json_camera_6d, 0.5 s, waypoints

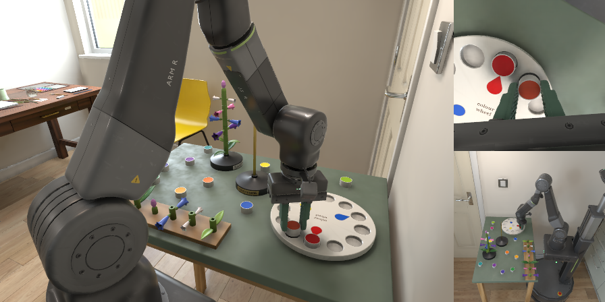R 146 159 619, 3 90 43, -100 6 -5, 31. Base. Camera 1258, -3 -90 -43
{"arm": {"position": [0.146, 0.159, 0.619], "rotation": [0.067, 0.429, -0.901, -0.997, 0.058, -0.046], "gripper": 0.031}, "base": [0.000, 0.000, 0.000]}

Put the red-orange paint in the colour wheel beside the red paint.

{"arm": {"position": [0.145, 0.169, 0.624], "rotation": [0.067, 0.429, -0.901, -0.997, 0.058, -0.046], "gripper": 0.044}, "base": [0.000, 0.000, 0.000]}
